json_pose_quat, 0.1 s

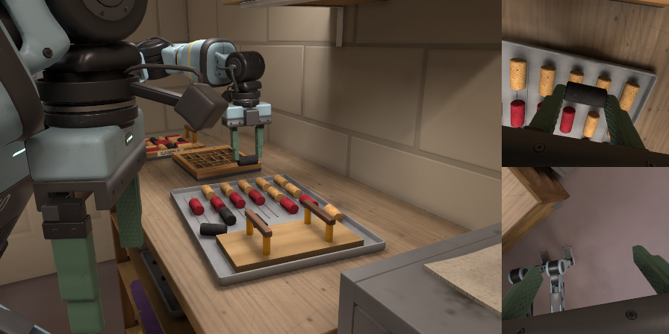R 403 -364 192, 0 0 -100, 0 -100 0, 110. L 522 325 95, 1 -1 -100, 95 32 0, 48. Base. Camera 509 -666 369, 2 95 -30, 100 -3 -2
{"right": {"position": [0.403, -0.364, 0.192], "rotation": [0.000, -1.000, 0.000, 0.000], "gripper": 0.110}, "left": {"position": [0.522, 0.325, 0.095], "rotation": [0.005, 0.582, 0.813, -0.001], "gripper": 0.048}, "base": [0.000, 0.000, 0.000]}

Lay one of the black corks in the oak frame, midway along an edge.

{"left": {"position": [0.501, 0.373, 0.094], "rotation": [0.001, 0.564, 0.826, 0.001], "gripper": 0.044}}
